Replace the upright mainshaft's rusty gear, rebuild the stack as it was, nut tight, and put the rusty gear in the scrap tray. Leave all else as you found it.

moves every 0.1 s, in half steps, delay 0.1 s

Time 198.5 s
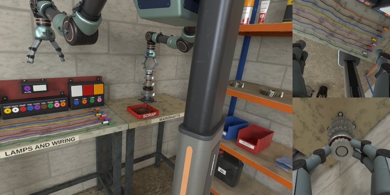C517 R508549587500600499404500529035t500473645i512523645m488527646e560497527 L384527464500600500560500580126t500575645i512426647m488426647e442495417

Ri500487497m500477493
hold
R507498510500504500500
hold
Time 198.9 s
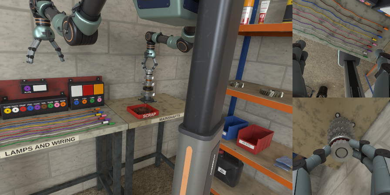C517 R507549587499600500409499541034t500473645i512522646m488527647e560497527 L383527464500600500560500580126t500575645i512426647m488426647e442495417

Rt500519494i500491497m500482495
R507496510t500507498i500497499m500494499
R507494510t500499500i500501500m500501500
R507494510t500498500i500502500m500502500
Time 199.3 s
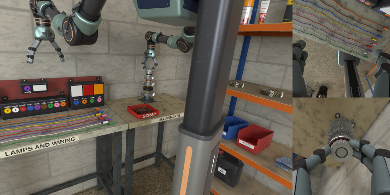C517 R507549587499600499409499541037t500472645i512523646m488528647e560497527 L383527464500600500560500580126t500575645i512426647m488426647e442495417

R506490506t500497500i500502500m500503500
R504478503t500497500i500502500m500504500
R504466498t500492500i500510500m500507500
R507460487502500499500t500494500i500511500
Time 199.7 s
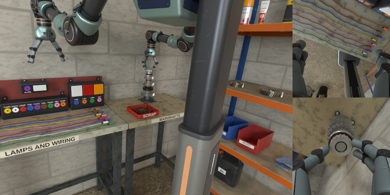C517 R508546589499600500410499543044t500468645i512527647m488531647e560496528 L384527465500600500560500580126t500575645i512426647m488426647e442495417

R510460472i500508500m500504500
R520468448
R531480427
R535484413
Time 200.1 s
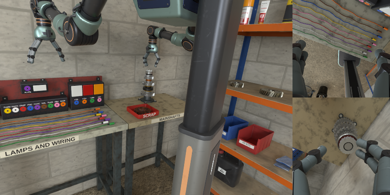C517 R511539581500600501410500543056t500463645i512536647m488536647e568494528 L384528465500600500560500580126t500575645i512426647m488426647e442495417

R535486413
R528488429
R517492452
R507494476
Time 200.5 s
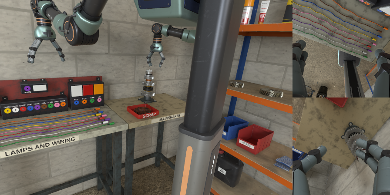C517 R518537565500600501410499543056t500463645i512536647m488536647e586488527 L384527465500600500560500580126t500575645i512426647m488426647e442495417

hold
R501498497
hold
hold
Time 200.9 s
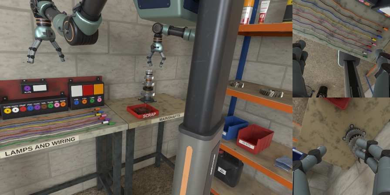C517 R518537563500600500410500543056t500463645i512536647m488536647e589485527 L383527465500600500560500580126t500575645i512426647m488426647e442495417

hold
R503498496
R503498496
hold
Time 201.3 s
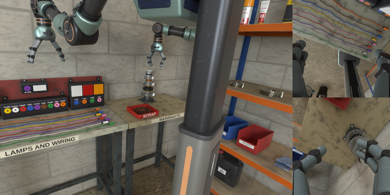C517 R518537563500600500410500543056t500463645i512536647m488536647e589485527 L384527465500600500560500580126t500575645i512426647m488426647e442495417

hold
hold
hold
hold
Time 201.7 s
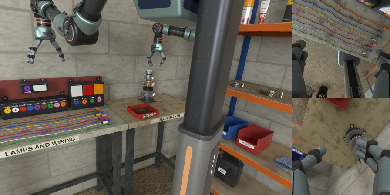C517 R518537563500600500410500543056t500463645i512536647m488536647e589485527 L384527465500600500560500580126t500575645i512426647m488426647e442495417

hold
hold
hold
hold
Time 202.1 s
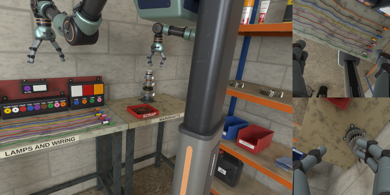C517 R518537563500600500410500543056t500463645i512536647m488536647e589485527 L384527465500600500560500580126t500575645i512426647m488426647e442495417

done
